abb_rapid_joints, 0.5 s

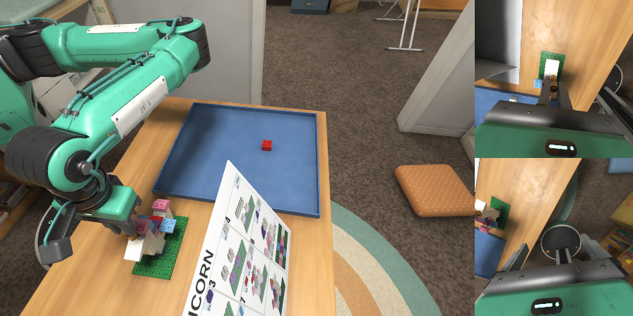R joints 113 16 -88 95 -67 97 -99, 498 10 1102, 0 0 -100, 0 -100 0, 110. L joints 97 51 -90 100 96 -96 11, 585 279 969, -1 1 -100, -61 -79 0, 14. Torso joints 543. Base. Camera 865 385 1398, -57 29 -77, 49 87 -3
T_ROB_R: MoveAbsJ [113.4,15.8,-87.9,95.1,-66.6,96.6,-99.0], vmax, fine, tool0;
T_ROB_R: g_MoveTo 110.0;
T_ROB_L: MoveAbsJ [97.2,51.2,-89.7,99.7,95.9,-95.7,11.0], vmax, fine, tool0;
T_ROB_L: g_MoveTo 14.5;
Set_torso [543.1];
Set_base [0.0,0.0,0.0];

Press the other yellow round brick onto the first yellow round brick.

T_ROB_L: MoveAbsJ [96.4,50.8,-89.9,99.0,95.6,-95.3,10.7], vmax, fine, tool0;
T_ROB_L: g_MoveTo 0.0;
Set_base [0.1,0.0,0.0];
